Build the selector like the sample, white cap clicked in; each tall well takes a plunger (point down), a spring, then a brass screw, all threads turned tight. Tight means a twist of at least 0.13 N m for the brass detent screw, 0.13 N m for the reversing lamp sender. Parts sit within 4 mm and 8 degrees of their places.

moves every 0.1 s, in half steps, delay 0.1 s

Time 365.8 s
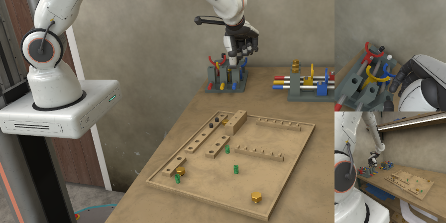C525 R553606567501600501538499592009t524545654i525588656m509562605r486557594l469557583e459485521

R497484499l500499501
R497478493502504499500
R491480480502508499500
R484488466500514500500l501500501
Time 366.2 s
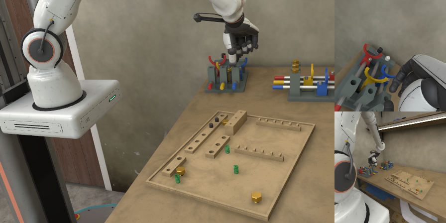C525 R552602565501600502541498591009t524545654i525588656m509562605r486557594l469556584e457482519

R478498453500518500500
R473504442500522500500
R471508432498526501500
R467512423498530501500
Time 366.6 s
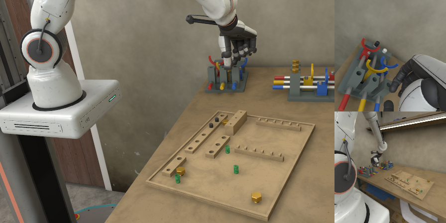C525 R547603553501600502556498583009t524545654i525588656m509562605r486557594l470556585e450477515

R464516417500532500500
R462520414498534501500
R461520412498534501500
R462520414498534501500
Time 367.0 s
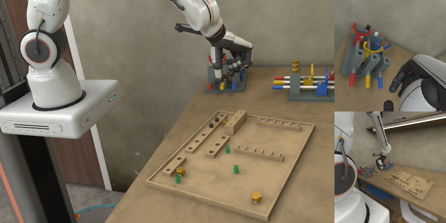C525 R540607534501600502575498566009t524545654i525588656m509562605r486557594l470556585e442473510

R462522414498534501500
R462524414498534501500
R464524417498532501500
R467524423496530502500
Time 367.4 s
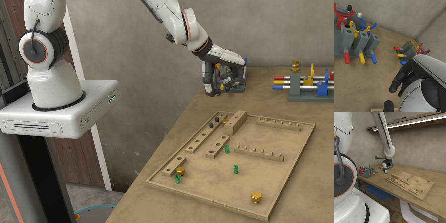C525 R532613515501600503590498544009t524545654i525588656m509562605r486557594l470556585e438471506

R470522430496528502500
R475520441498524501500
R477520451498520501500
R483522464496514500500
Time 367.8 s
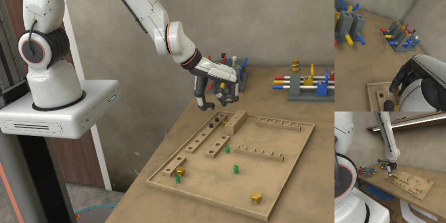C525 R527617501501600502597498526009t524545654i525588656m509562605r486557594l470556585e436471502

R490522478496510500500
R497516488
hold
R498500501500500500500
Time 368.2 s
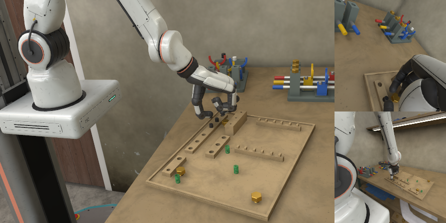C525 R526621498501600501598499521009t524545654i525588656m509562605r486557594l470556585e438472501

hold
hold
R500508500
R501516502
R501518502
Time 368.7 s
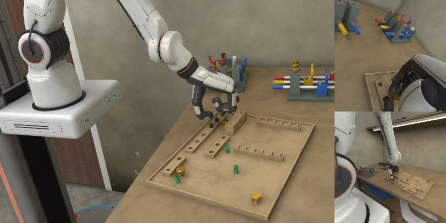C525 R526623498501600501598499521009t524545654i525588656m509562605r486557594l470556585e440473501

R500512500
R497506499
hold
hold
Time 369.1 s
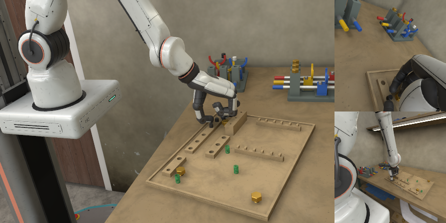C525 R526625498501600501598499521009t524545654i525588656m509562605r486557594l470556585e442473500

Rt500505500i500495500
hold
Ri500495500
Rt500503500i501495500
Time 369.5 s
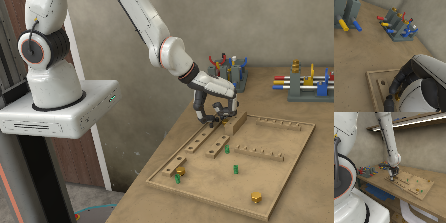C525 R526625498501600501598499521002t524549654i525584657m509562605r486557594l470556585e442473500

Ri501495500
Rt500503500i501495500
Rt500499500i500499500
Rt500501499i500498498m500500499r500500498l500500499
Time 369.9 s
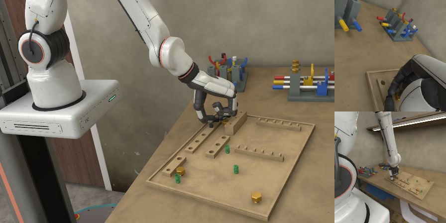C525 R526625498501600501598499521000t524550655i526580657m509562605r486557594l470556585e442473500

Rt501504498i501496497m500500496r500500496l500500496
Rt501506497i501495497m500500495r500500496l501500496
Rm500500495r500500496l501501496
Rt501506498i501495498m500500495r500500496l501501496
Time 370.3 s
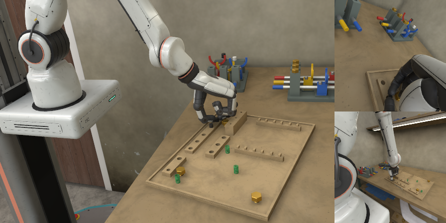C525 R526625498501600501598499521000t525551654i527579656m509562600r486557590l470556581e442473500

Rm500500496r500500496
Ri500495498m500500496r500501496l500501497
Ri500494498m500500496r500501496l500501497
Rt501506498m500500496r500501496l500501497
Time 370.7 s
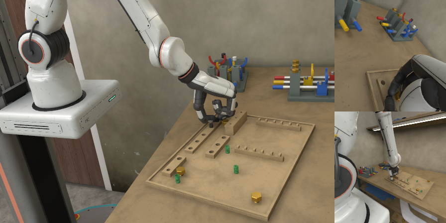C525 R526625498501600501598499521000t525551654i526579656m509562594r486558585l470558576e442473500

Rm500500496r499501496l500501497
hold
Rm500501497r499502498l500501498
R498494501
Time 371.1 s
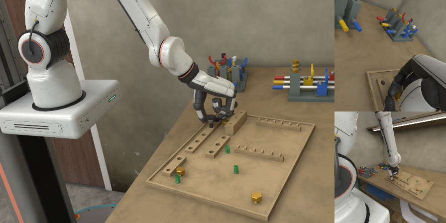C525 R526625498501600501598499521000t525552654i526579657m509562590r486559581l469559573e442473501

R497482499
R499474503500498500500m500501500r500502499
R501472513500496500500t500507497i501494497
R505472526500492500500
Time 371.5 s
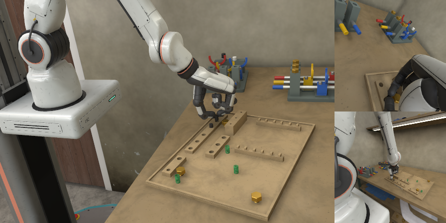C525 R526620500501600501597499523000t525552654i526578656m509563589r486561580l469559572e438471502

R508474541500488500500
R512474554500484500500
R514472564500482500500
R517470576500478500500
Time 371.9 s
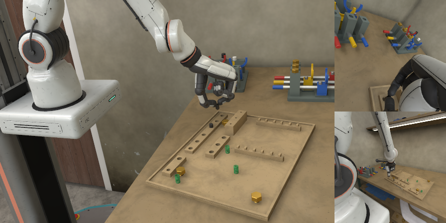C525 R529615511501600500594499534000t524552654i526578657m509564589r486561580l469559572e435470506

R517470585501476502500
R520468590503474501500
R521468592502474499500
R521468594502474499500
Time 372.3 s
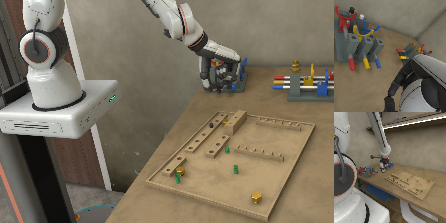C525 R533608531501600500586500551000t524552654i526578657m509564589r486561580l469559572e435470511

R521470592504474500500
R520472590504474500500
R519472588502474499500
R518476582502476499500
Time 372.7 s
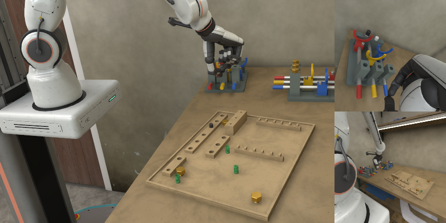C525 R538602552500600500574500567000t524552654i526578657m509564589r486561580l469559572e438471516

R517480574504480500500
R514484564504482500500
R513488556504484498500
R508500541504488498500
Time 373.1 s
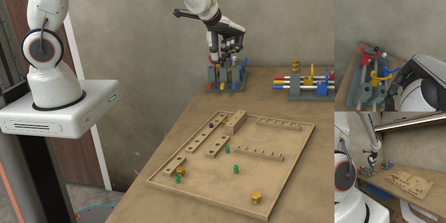C525 R541599567500600500563500577000t524552654i526578657m509564589r486561580l469559572e443473520

R503510521
R500512509502498499500
hold
R499498498502500499500
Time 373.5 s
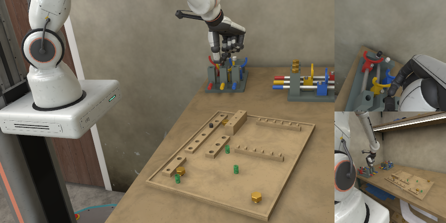C525 R542601570500600501561499579000t524552654i526578657m509564589r486561580l469559572e445475522

hold
hold
hold
R497500497502500499500
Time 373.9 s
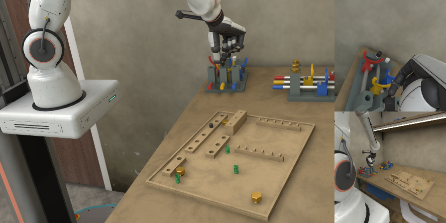C525 R542601570500600501561499579000t524552654i526578657m509564589r486561580l469559572e445475522

R498502496503500497500
R499504498
R497504499502500499500
R496506500
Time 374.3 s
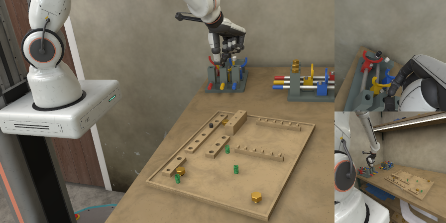C525 R542602570502600503561497579000t524552654i526578657m509564589r486561580l469559572e445475521

R497506499
R497506499
R497504499
R497506499
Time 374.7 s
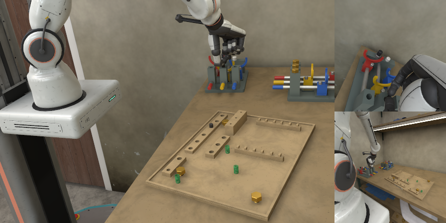C525 R542604570502600503561497579000t524552654i526578657m509564589r486561580l469559572e446476521

R497506499
hold
R497498499
hold
hold
